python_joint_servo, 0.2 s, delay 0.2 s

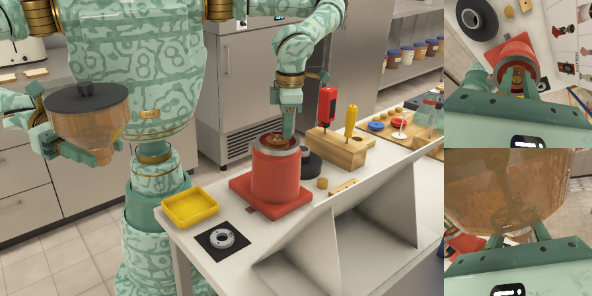R joints 89 56 -112 120 132 28 112, 517 -104 1080, 69 70 -18, 71 -70 0, 52. L joints 91 70 -98 121 110 -95 -28, 384 316 987, 1 -1 -100, 95 -33 1, 22. Torso joints 383. Base. Camera 1086 -38 1374, -85 22 -49, 27 96 -3
right.servo_j([1.546, 0.974, -1.952, 2.089, 2.308, 0.493, 1.954])
right.gripper.move(0.052)
left.servo_j([1.580, 1.216, -1.718, 2.118, 1.928, -1.660, -0.485])
left.gripper.move(0.022)
torso.move(0.383)
base.move(0.000, 0.000, 0.000)

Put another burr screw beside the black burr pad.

right.servo_j([1.546, 0.975, -1.951, 2.090, 2.308, 0.493, 1.955])
right.gripper.move(0.041)
left.servo_j([1.569, 1.215, -1.719, 2.117, 1.913, -1.649, -0.497])
left.gripper.move(0.018)
